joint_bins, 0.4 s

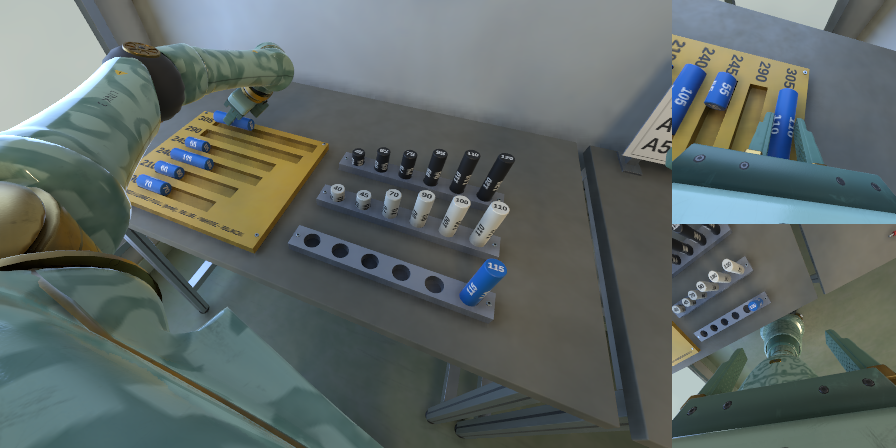R joints 139 29 -93 101 -95 123 -148, 399 -100 354, 0 0 -100, 0 -100 0, 110. L joints 93 53 -106 47 87 -100 -41, 518 678 53, -19 69 -70, 97 26 -1, 29. Torso joints 287. Base. Head 38 52. Camera 146 47 465, 49 38 -79, 61 -79 0

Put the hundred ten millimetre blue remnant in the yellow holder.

128 128 128 128 128 128 128 255 119 126 129 113 122 147 115 97 128 128 128 128 128 128
